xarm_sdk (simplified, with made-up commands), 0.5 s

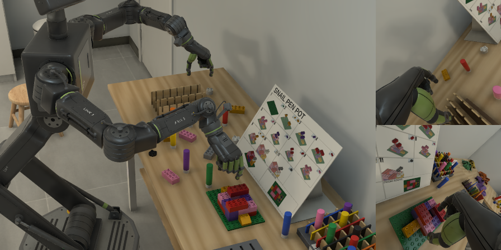R 606 -294 128, 1 -1 -100, 76 -65 1, 35, tips 15 12 125, 15 81 125, 7 44 74, -10 40 66, -22 39 59. L 500 280 183, -1 0 -100, -100 1 1, 50, tips 15 -3 125, 15 -92 125, 7 -44 74, -10 -41 66, -21 -39 60. Base. Camera 511 -1603 1143, -3 84 -54, 100 4 2
right.set_servo_cartesian([605.9, -293.7, 127.7, 179.3, 0.2, 49.3])
right.set_gripper_position(313)
right.move_thumb(14.7, 12.2, 124.6)
right.move_index(15.1, 81.1, 125.3)
right.move_middle(6.5, 43.9, 74.2)
right.move_ring(-9.7, 40.2, 65.9)
right.move_little(-21.6, 38.7, 59.1)
left.set_servo_cartesian([500.0, 280.1, 182.7, 179.7, -0.1, -90.7])
left.set_gripper_position(444)
left.move_thumb(15.2, -2.6, 124.7)
left.move_index(15.0, -91.7, 125.4)
left.move_middle(6.6, -43.8, 74.4)
left.move_ring(-9.9, -40.6, 66.4)
left.move_little(-21.0, -39.4, 59.9)
base.move(0.0, 0.0, 0.0)

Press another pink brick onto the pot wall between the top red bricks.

right.set_servo_cartesian([558.1, -159.7, 134.0, 179.5, 0.6, 85.0])
right.set_gripper_position(315)
right.move_thumb(14.8, 11.9, 124.6)
right.move_index(15.1, 81.3, 125.4)
right.move_middle(6.6, 43.3, 73.6)
right.move_ring(-9.7, 40.2, 65.6)
right.move_little(-21.4, 38.7, 59.1)
left.set_servo_cartesian([500.3, 280.0, 182.6, 179.7, -0.2, -90.7])
left.move_thumb(15.1, -2.7, 124.7)
left.move_index(14.9, -92.6, 125.3)
left.move_middle(6.6, -43.8, 74.5)
left.move_little(-21.7, -39.5, 59.4)
base.move(0.1, 0.0, 0.0)
